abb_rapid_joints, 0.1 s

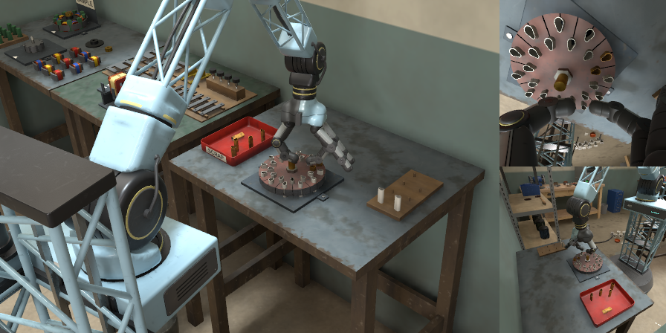R joints -4 46 1 97 -4 49 79, 704 36 905, -20 -6 -98, 32 -95 0, 18, tips 0 -22 158, 30 120 161, 0 19 160, -30 124 157. Torso joints 559. Camera -485 -715 1814, 66 52 -54, 58 -81 -7
MoveAbsJ [-3.9,45.6,0.6,97.2,-4.3,48.8,79.1], vmax, fine, tool0;
g_MoveTo 18.2;
Set_thumb [0.0,-22.4,157.9];
Set_index [30.3,120.3,160.9];
Set_middle [0.0,19.1,159.7];
Set_ring [-30.3,124.0,157.2];
Set_torso [559.3];

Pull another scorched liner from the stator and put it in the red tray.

MoveAbsJ [-4.0,52.0,0.2,85.4,-5.4,60.5,79.3], vmax, fine, tool0;
g_MoveTo 18.7;
Set_thumb [0.0,-22.6,158.3];
Set_index [30.3,124.1,157.2];
Set_middle [0.0,19.2,159.6];
Set_ring [-30.3,124.4,156.9];
